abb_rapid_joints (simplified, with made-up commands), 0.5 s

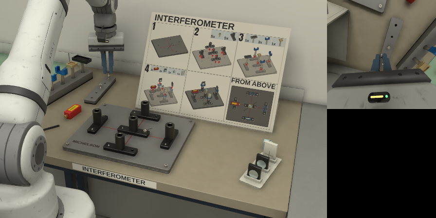R joints -6 47 74 0 59 -13, 713 65 74, 0 0 -100, -32 95 0, 8. Torso joints 491. Base. Camera -489 -426 670, 84 21 -50, 25 -97 1
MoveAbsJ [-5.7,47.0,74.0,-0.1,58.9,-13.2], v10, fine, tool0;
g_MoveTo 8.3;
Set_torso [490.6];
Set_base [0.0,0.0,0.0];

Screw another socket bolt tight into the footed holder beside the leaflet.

MoveAbsJ [2.7,34.2,91.0,-0.1,54.6,-70.8], v300, fine, tool0;
g_MoveTo 0.3;
Set_base [0.1,0.0,0.0];
